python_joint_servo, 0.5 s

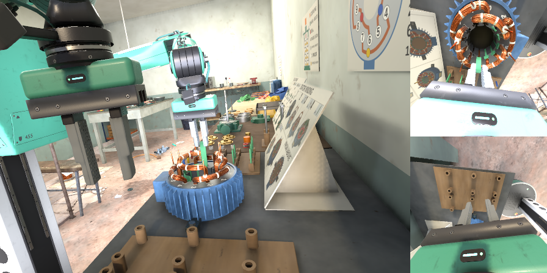R joints 104 60 -101 105 -83 89 -61, 569 -343 1033, 1 0 -100, -96 -26 -1, 32. L joints 99 16 -106 92 97 -84 -17, 580 29 960, 0 13 -99, -100 1 0, 14. Torso joints 634. Base. Camera 749 -571 1122, -25 94 -23, 97 22 -13
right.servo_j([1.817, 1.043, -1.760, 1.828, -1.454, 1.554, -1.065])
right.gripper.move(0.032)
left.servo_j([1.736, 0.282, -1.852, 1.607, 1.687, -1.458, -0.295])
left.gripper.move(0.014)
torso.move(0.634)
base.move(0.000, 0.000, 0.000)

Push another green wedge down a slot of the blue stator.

left.servo_j([1.721, 0.280, -1.859, 1.606, 1.673, -1.447, -0.291])
left.gripper.move(0.000)
